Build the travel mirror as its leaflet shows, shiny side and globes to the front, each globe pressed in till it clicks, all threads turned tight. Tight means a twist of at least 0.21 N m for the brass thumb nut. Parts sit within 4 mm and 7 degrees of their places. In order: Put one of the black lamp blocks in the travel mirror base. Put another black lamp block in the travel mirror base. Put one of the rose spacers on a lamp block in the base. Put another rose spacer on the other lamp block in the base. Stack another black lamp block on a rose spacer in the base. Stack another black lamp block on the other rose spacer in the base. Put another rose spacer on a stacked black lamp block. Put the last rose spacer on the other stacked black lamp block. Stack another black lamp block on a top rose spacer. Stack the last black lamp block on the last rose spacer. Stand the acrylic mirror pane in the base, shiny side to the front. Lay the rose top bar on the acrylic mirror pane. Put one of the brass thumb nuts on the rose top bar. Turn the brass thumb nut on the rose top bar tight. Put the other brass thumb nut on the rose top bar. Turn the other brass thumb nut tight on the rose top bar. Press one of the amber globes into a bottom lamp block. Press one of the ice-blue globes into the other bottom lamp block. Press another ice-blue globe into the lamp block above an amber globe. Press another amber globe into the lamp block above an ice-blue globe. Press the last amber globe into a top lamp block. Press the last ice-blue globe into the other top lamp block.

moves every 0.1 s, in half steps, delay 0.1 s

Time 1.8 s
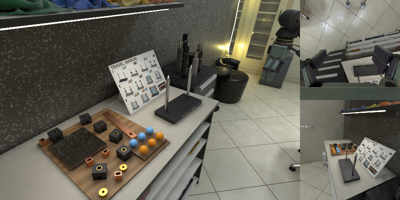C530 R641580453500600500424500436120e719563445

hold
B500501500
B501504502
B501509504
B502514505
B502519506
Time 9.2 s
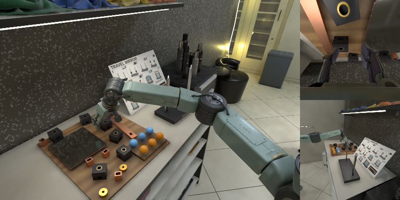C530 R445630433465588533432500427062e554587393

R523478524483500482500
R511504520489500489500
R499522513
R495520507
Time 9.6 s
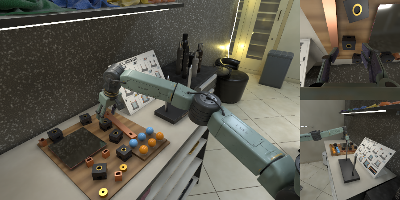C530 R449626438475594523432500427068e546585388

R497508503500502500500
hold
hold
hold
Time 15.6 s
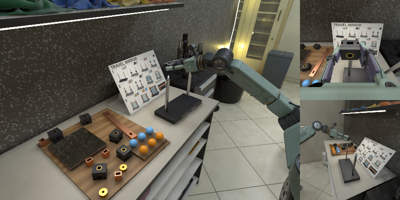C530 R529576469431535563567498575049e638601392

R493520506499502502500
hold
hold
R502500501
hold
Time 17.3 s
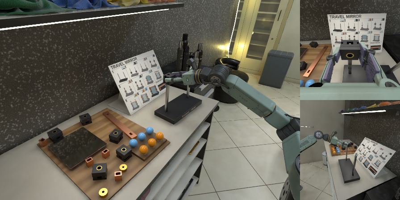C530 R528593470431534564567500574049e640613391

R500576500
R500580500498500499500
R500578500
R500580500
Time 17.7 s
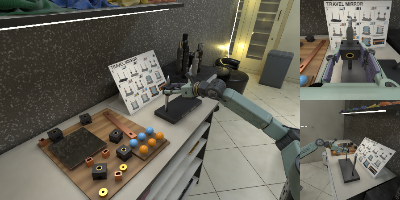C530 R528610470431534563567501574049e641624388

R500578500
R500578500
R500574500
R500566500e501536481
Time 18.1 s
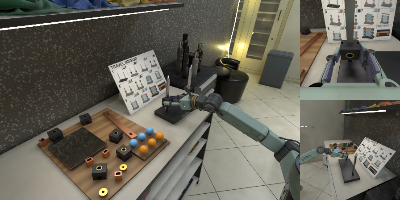C530 R528627470431534563567501574049e640635383

R500548500e503522486
R500532500
R500516500
hold
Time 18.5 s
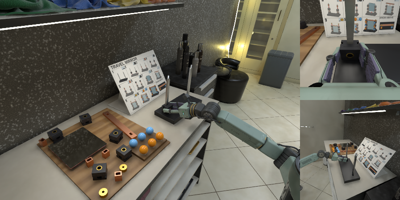C530 R528637470431534563567500574049e640641380

hold
R500502500500500500517
hold
hold
hold
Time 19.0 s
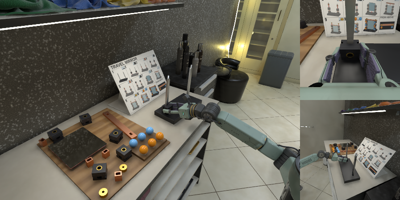C530 R528637470430534563567500574054e640642380

hold
hold
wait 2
R517488485
R532476468498500499496
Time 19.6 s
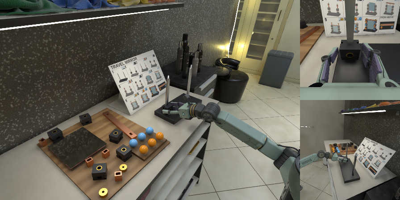C530 R528637470431534563567500574066e640642380

R534464449492502499500
R518458438486504497500
R487462436476506495500e503460520
R456470439468508494500e474446548
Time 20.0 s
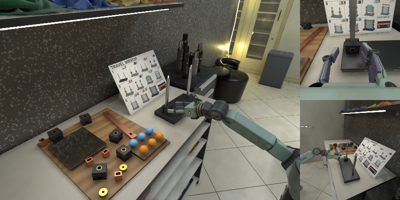C530 R534630460432538563569503572062e646640376

R439476438464510492500e454440561
R437478438464512492500e443438561
R438480436464512492500e438436557
R436480435465512490500e428432555
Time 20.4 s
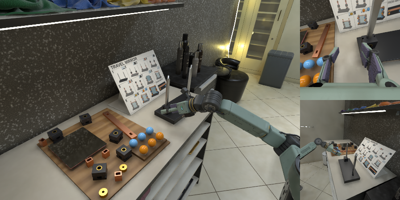C530 R523624447439556556575517564062e638628388

R434482434466512488500e414434552
R434484434466512488500
R431486431467514486500
R430488428467514486500
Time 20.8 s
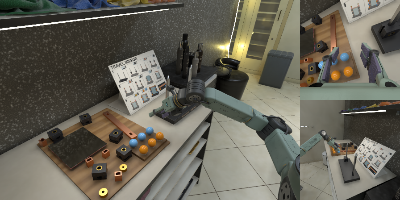C530 R508620432449574544582527551062e621614399

R430492428469514485500
R426492427468514483500
R425494424468512483500
R424498422471512482500e395452494
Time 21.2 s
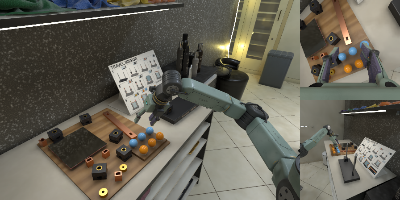C530 R493618416463588528590527534062e597602404

R424500422471512480500e394444485
R424502422473512481500e399442477
R426506422473510481500e401452468
R425508424475508481500e393470461
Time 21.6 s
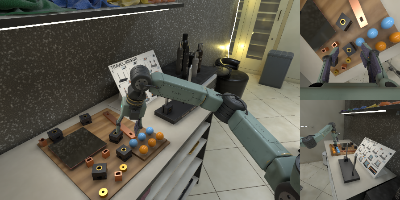C530 R476618399479597510596519520062e573591401

R425512424476506479500e397468452
R426518422479506478500
R438530434482504482500
R454546449486502488500
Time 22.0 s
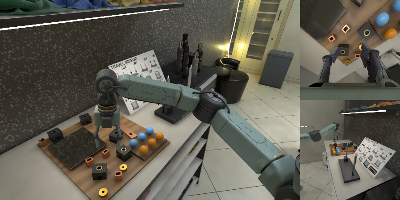C530 R459620382495600493599506512062e549584390

R475548471494500493500
R491538485498500499500
R499520497
R500508500
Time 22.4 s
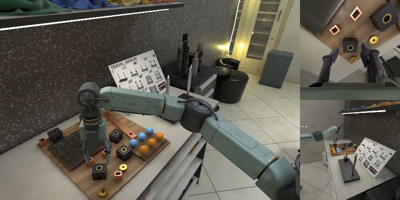C530 R453630374502599486599500511062e540589385

R500502500500500500500
hold
hold
R502516496
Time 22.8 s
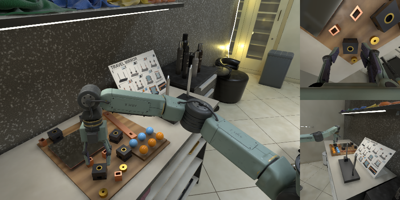C530 R453631374502599486599500511062e540589385

R502534494
R500544494
R502544494
R502538494
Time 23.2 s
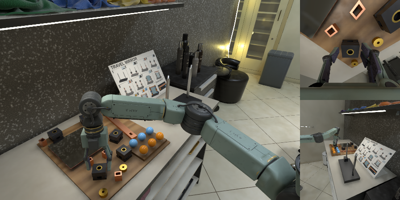C530 R453638373502599486599500511062e541592386

R502528496
R499514497
hold
hold
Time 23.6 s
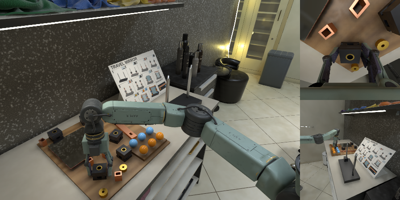C530 R453643372502599486599500511062e541596387

R501500498500498500475
hold
R500500500
hold
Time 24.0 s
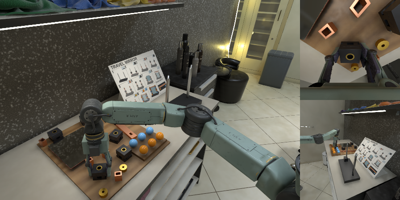C530 R453643372502599486599500512050e541596387

hold
hold
hold
hold
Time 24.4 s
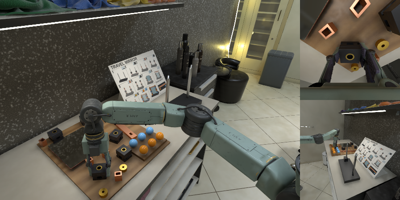C530 R453643372502599486599500512049e541596387

hold
hold
R500478500
R504454502
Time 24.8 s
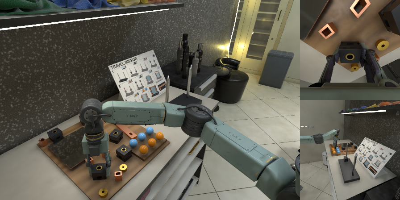C530 R453643372502599486599500512049e541596387

R515436510500498504500
R531432524498496510500
R555446540493490517500
R573462553491486522500
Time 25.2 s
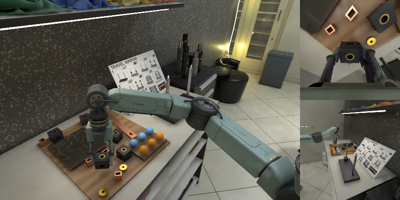C530 R458629375496599485599506514049e546590389

R581470561492486525500
R581470565495486528500e622530545
R579468566498486527500e612534532
R578468568500486528500
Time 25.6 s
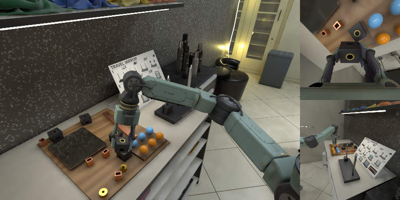C530 R475622389478596480593526524049e571593400

R577470570503488529500
R575470569506488528500
R574468573508490529500
R572468572510490528500
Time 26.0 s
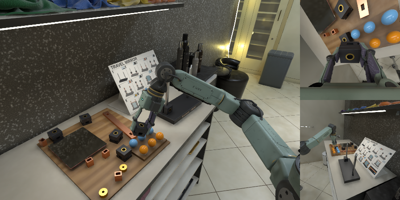C530 R492615404460589480583545534049e594600404

R572468577514492529500
R569468575517494528500
R568468577519494527500
R568468577522496526500e554536483
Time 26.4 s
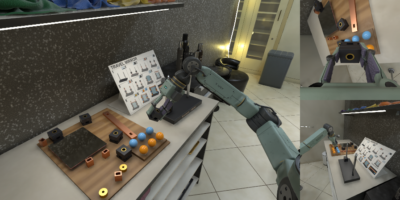C530 R508608421442580487569557544049e613607402

R568468582524498527500e551536482
R565468580524498525500
R562468581527500524500
R561468583530502523500
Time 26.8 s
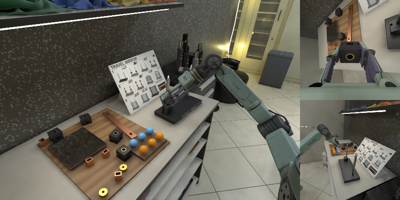C530 R523601438427568499556560556049e624614398

R559468584531504519500
R560466587534504518500
R555468583534506516500
R555470583533508514500
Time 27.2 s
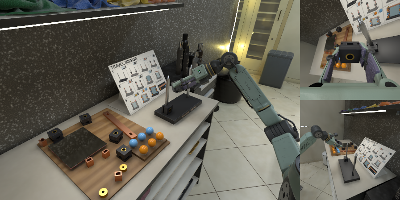C530 R536594457418555516549553569049e630618395

R553470582534510512500
R552470586536512512500
R547470582535512510500
R548470584536514508500
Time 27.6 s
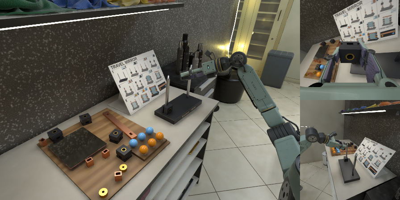C530 R548587476415541534550538578049e633620393

R546468583535514505500
R544470583535516503500
R542470584534518501500
R538474582533518498500
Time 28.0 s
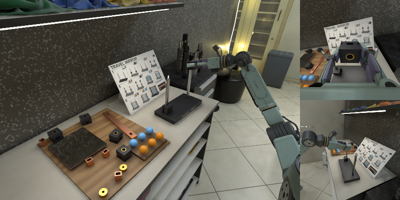C530 R558581494419527552557519580049e632619394

R530482579531518498500
R521494571526516500500
R506510550517510500500
R494520526508506501500
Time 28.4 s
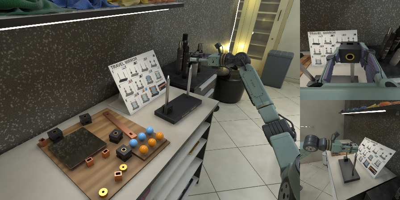C530 R565578510426515565566502575049e628617396

R492516510
R495508502
hold
hold
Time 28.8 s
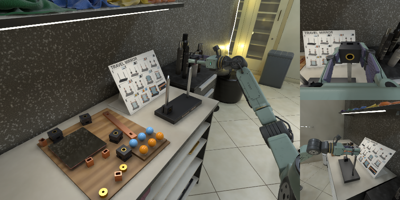C530 R564581512427514567568500574049e626619396

hold
R498510499501500498500
R496520498499500497500
R498524499
R500524500
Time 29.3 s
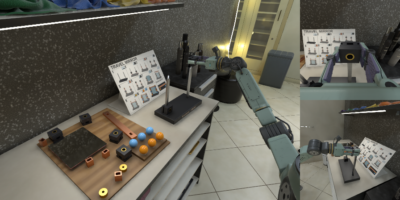C530 R563583512427515567568500574049e626620396

R500524500
R500526500500498500500
R500530500
R500540500
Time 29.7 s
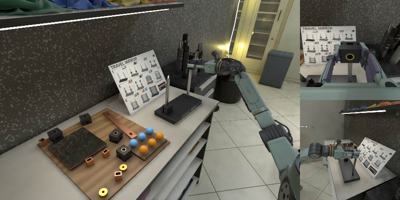C530 R563588512427515567567500574049e626624395

R498556499
R498570499
R500578500e492552484
R500580500
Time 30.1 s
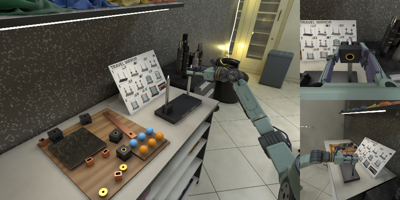C530 R563600512427515567567500574049e627631393

R498578499
R498578499
R500578500
R500578500
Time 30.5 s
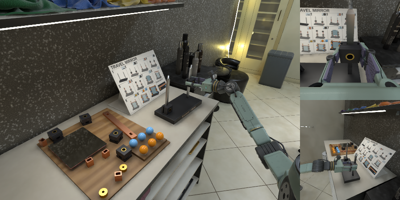C530 R563617512427515567567500574049e624642389

R500572500
R498564499
R498550499
R500532500
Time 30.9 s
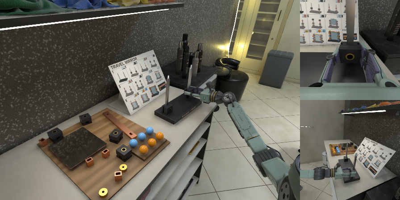C530 R563634512427515566567500574049e622649386

R500516500
hold
hold
R498500499500500500517
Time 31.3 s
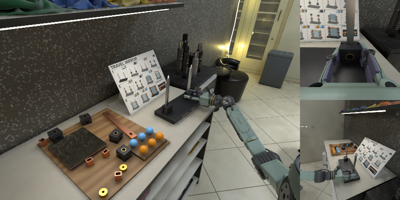C530 R563638512427515566567500574049e622651385

hold
R500500500
hold
R502500501
